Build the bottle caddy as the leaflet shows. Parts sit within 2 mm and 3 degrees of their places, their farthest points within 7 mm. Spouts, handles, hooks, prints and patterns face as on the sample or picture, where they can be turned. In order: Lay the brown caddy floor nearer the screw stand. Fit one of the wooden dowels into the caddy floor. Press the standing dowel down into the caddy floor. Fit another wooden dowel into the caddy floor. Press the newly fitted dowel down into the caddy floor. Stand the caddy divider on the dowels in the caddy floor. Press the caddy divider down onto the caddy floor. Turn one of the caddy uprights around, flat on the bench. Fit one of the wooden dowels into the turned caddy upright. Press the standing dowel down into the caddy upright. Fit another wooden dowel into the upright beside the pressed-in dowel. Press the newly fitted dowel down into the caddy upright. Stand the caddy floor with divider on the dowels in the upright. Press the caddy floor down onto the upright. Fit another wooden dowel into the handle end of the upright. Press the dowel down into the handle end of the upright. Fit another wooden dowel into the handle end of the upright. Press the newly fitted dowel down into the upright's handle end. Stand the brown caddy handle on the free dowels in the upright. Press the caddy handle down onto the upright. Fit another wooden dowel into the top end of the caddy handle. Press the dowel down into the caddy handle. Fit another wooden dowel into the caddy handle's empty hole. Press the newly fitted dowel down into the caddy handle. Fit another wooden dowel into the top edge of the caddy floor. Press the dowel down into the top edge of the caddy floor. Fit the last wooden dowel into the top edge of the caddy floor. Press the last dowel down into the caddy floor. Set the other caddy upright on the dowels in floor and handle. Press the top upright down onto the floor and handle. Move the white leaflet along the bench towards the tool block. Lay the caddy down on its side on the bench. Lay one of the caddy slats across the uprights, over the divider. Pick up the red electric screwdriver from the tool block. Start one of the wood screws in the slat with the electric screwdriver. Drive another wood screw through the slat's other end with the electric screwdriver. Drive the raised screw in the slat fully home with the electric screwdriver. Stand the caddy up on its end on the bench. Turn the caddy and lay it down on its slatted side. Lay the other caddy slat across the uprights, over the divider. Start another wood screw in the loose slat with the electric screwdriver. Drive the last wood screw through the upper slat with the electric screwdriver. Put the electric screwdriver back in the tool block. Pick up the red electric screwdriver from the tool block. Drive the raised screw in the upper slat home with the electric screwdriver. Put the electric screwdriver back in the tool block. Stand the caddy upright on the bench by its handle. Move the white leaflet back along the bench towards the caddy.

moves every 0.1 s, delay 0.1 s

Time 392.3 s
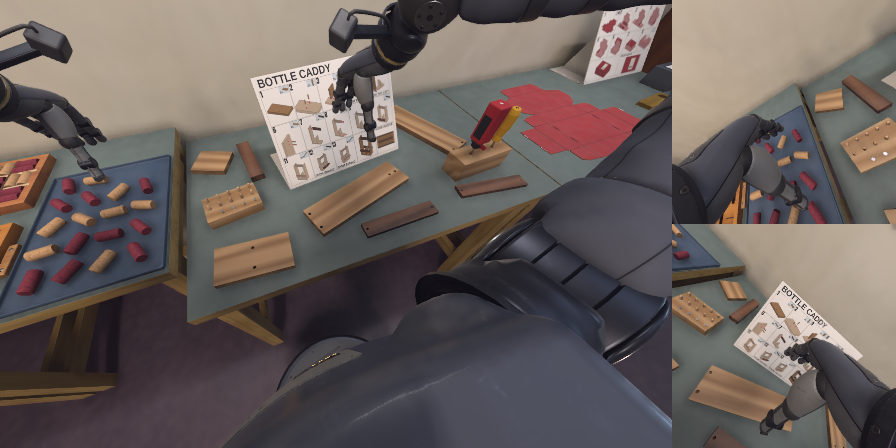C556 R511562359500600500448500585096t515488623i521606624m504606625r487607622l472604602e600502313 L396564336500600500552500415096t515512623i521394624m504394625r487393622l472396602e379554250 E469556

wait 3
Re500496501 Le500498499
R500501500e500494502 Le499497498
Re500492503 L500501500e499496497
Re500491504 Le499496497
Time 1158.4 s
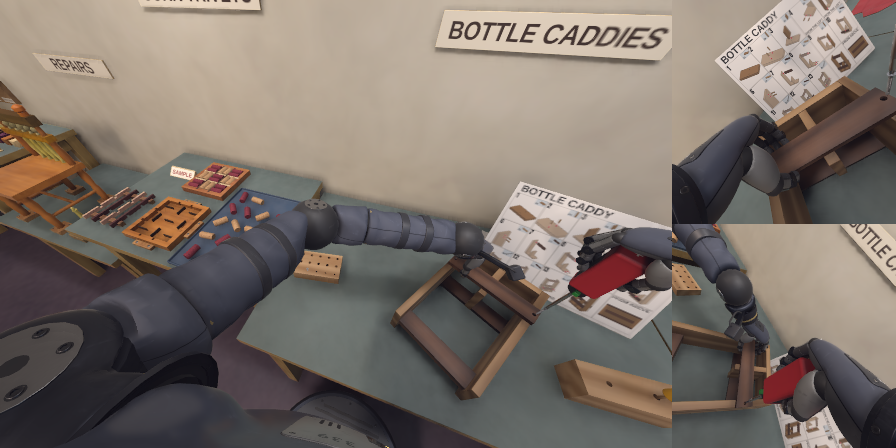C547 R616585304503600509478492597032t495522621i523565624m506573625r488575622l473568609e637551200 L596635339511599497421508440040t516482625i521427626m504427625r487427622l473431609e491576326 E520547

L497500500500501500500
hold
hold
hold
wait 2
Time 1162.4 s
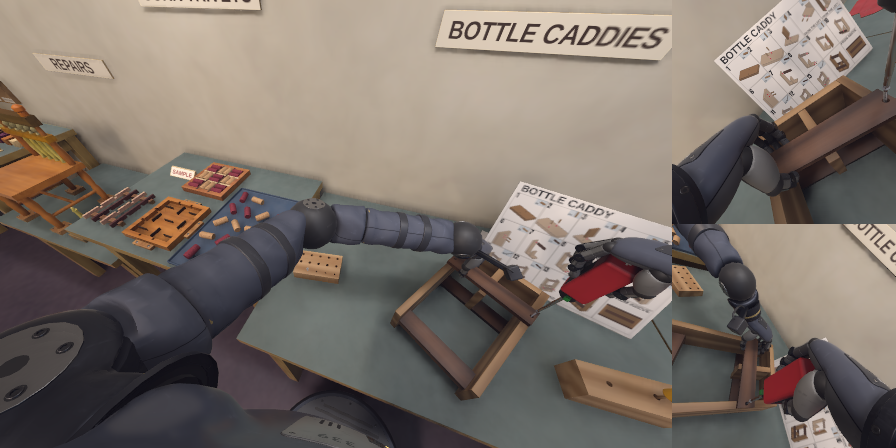C547 R616590304500599511478490597032t494522621i523565624m506572625r488574622l473568609e636551198 L596635339511599497420508440040t515482624i521427626m504427626r487426622l473431609e490576326 E520547

hold
R499497500
R500497500
hold
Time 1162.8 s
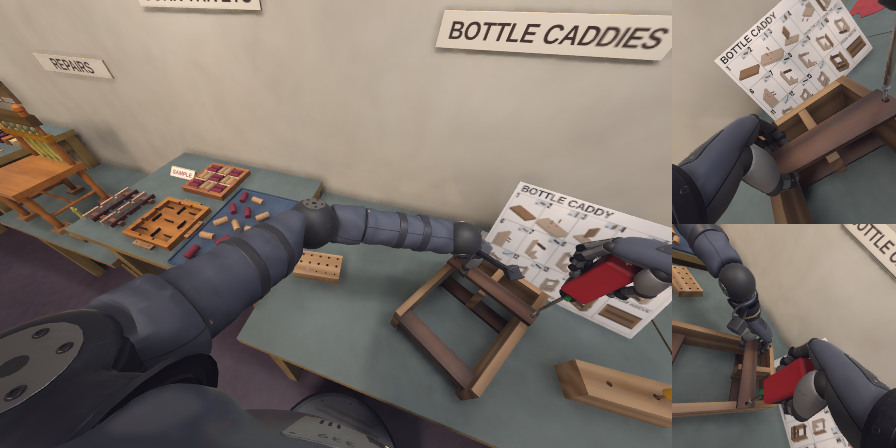C547 R616590304500599511478490597032t494522621i523565624m506572625r488574622l473568609e636551198 L596635339511599497420508440040t515482624i521427626m504427626r487426622l473431609e490576326 E520547

hold
hold
R499499500
R499500500
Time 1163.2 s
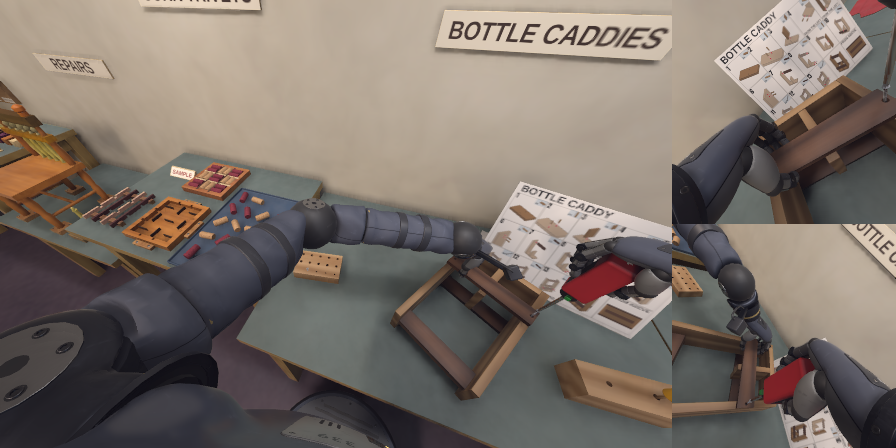C547 R616590304500599511478490597032t494522621i523565624m506572625r488574622l473568609e636551198 L596635339511599497420508440040t515482625i521427626m504427626r487426622l473431609e490576326 E520547

hold
hold
hold
hold
hold
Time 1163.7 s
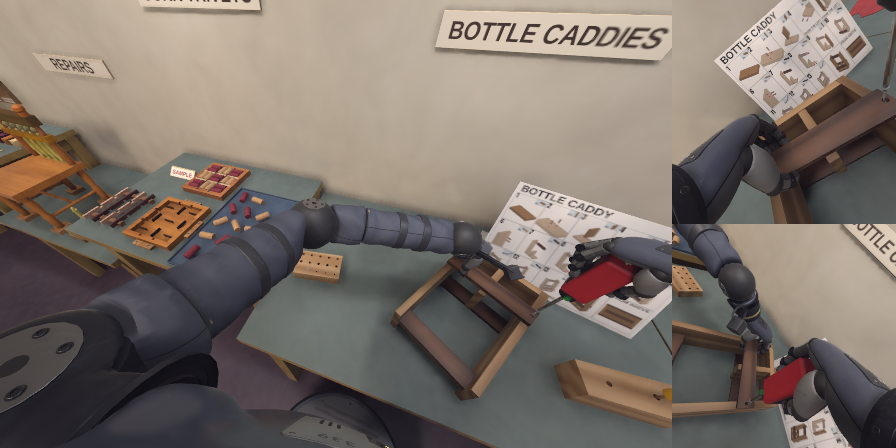C547 R616590304500599511478490597032t494522621i523565624m506572625r488574622l473568609e636551198 L596635339511599497420508440040t515482624i521427626m504427626r487426622l473431609e490576326 E520547

R500500499
hold
hold
Rt515534491i497485494m500488496r501497500
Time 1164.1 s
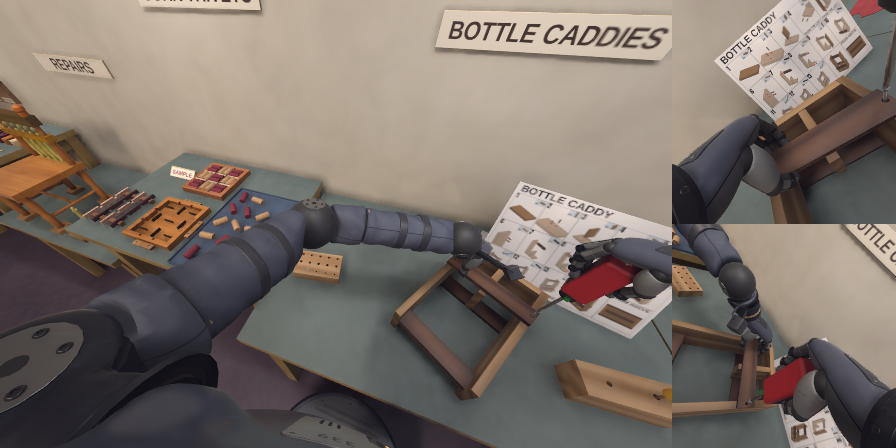C547 R616590304500599511478490597032t494522621i523565624m506572625r488574622l473568609e636551198 L596635339511599497420508440040t515482624i521427626m504427626r487426622l473431609e490576326 E520547

hold
hold
R500500500
R500502500
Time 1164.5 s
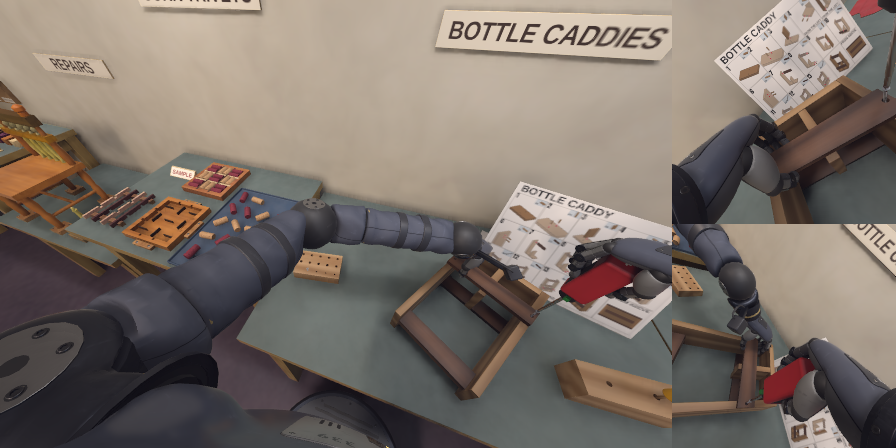C547 R616590304500599511478490597032t495522621i522565624m506573625r488574622l473568609e636551198 L596635339511599497420508440040t515482625i521427626m504427626r487426622l473431609e490576326 E520547

R499504500
R499505500
R500507500
R501508500
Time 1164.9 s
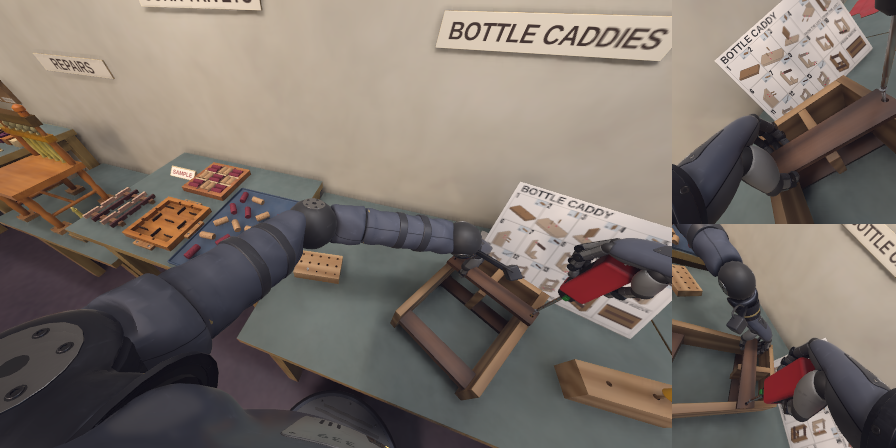C547 R616591305501599512478489597032t494522621i522565624m506573624r488574622l473568609e637551198 L596635339512599497420508440040t515482625i521427626m504427626r487426622l473431609e491576326 E520547

hold
R501506499
hold
hold
